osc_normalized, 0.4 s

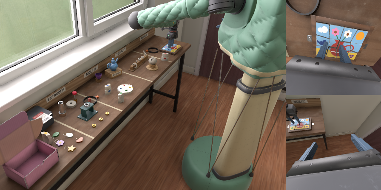R 659 -285 233, 74 34 -59, 56 -79 24, 110. L 751 105 44, 2 1 -100, 57 -82 0, 37. Base. Camera -1008 1116 927, 75 -33 -57, -38 -93 4

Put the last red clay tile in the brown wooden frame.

[-0.003, 0.002, 0.003, 0.000, 0.000, 0.000, -1.00, -0.179, 0.035, 0.267, -0.097, -0.454, 0.001, -0.68, 0.000, 0.000, 0.000]
